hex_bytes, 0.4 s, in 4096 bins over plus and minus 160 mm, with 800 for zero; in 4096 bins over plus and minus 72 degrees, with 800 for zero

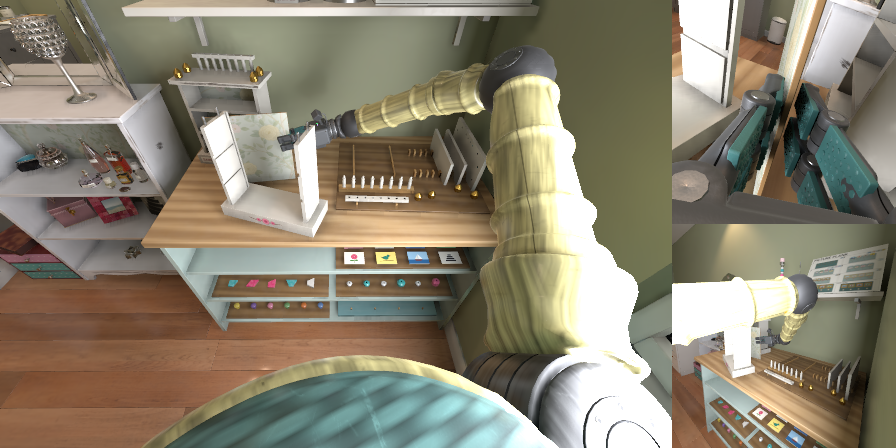R -170 460 811, -97 19 -14, -14 0 99, 13. Base. Camera 615, 0 73 69, 100 0 0

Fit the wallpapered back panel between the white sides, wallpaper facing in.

9877F884E7FF62B802E24800800800
